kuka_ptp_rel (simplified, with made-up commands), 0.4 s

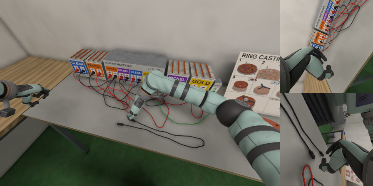R joints 78 32 -61 81 138 -86 -84, 477 46 56, 19 42 -89, -91 41 0, 9, tips 15 25 91, 15 55 92, 5 37 62. L joints 87 113 -82 124 87 -49 30, 473 416 161, 11 27 -96, -93 36 0, 8, tips 15 -25 90, 15 -55 91, 6 -36 62. Torso joints 187. Base. Head 0 34. Camera 185 3 506, 70 0 -72, 0 -100 0

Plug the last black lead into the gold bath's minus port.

R: PTP_REL {A1 0.56, A2 -0.39, A3 -1.57, A4 -0.85, A5 0.51, A6 1.03, A7 -1.26}
R: GRIP(8.5)
L: PTP_REL {A1 -0.06, A2 0.02, A3 -0.07, A4 -0.10, A5 0.01, A6 0.18, A7 -0.18}
L: GRIP(8.1)
